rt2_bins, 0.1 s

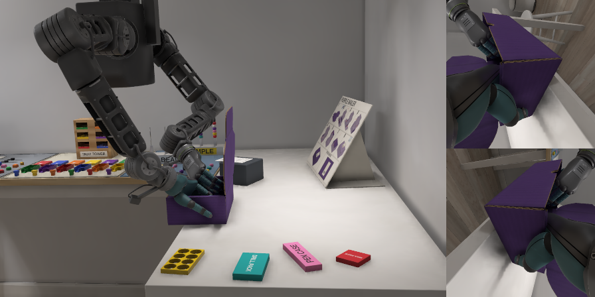R 338 -429 29, 76 -10 -65, 4 99 -11, 4, tips 13 38 123, 21 57 124, 5 57 124, -12 56 121. L 330 -200 34, 75 14 -65, -10 99 10, 4, tips 14 -33 123, 23 -52 124, 4 -52 124, -12 -52 121. Base. Camera 565 -1689 422, -14 98 -17, 99 13 -5

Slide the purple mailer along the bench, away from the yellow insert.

0 132 129 128 128 128 125 255 128 128 128 128 128 128 128 128 128 128 128 128 134 129 128 128 128 126 255 128 128 128 128 129 128 128 128 128 128 128 128 128 128 128
